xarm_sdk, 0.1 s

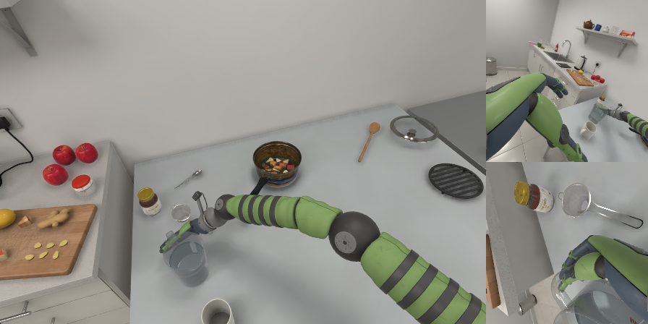R 910 -459 843, 63 76 -17, 35 -47 -81, 8, tips 13 28 147, 22 46 142, 7 54 145. L 484 -14 1168, 24 -75 -62, -97 -22 -12, 118, tips 15 27 141, 23 -110 144, 6 -110 144. Camera 483 -105 1636, 25 -68 -69, -96 -26 -9
right.set_servo_cartesian([910.0, -459.2, 842.7, -101.9, -34.5, -32.9])
right.set_gripper_position(55)
right.move_thumb(12.9, 27.7, 147.1)
right.move_index(22.1, 46.4, 142.0)
right.move_middle(6.7, 54.3, 144.6)
left.set_servo_cartesian([484.3, -13.6, 1167.8, -169.2, -51.0, -85.9])
left.set_gripper_position(850)
left.move_thumb(15.1, 27.5, 140.9)
left.move_index(23.2, -110.2, 143.8)
left.move_middle(6.1, -110.3, 143.7)

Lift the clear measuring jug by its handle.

right.set_servo_cartesian([910.8, -457.9, 847.7, -101.9, -29.0, -33.9])
right.set_gripper_position(51)
right.move_thumb(16.9, 26.7, 147.1)
right.move_index(23.1, 49.4, 143.0)
right.move_middle(5.6, 50.0, 143.2)
left.set_servo_cartesian([484.1, -13.6, 1167.9, -169.1, -51.0, -86.0])
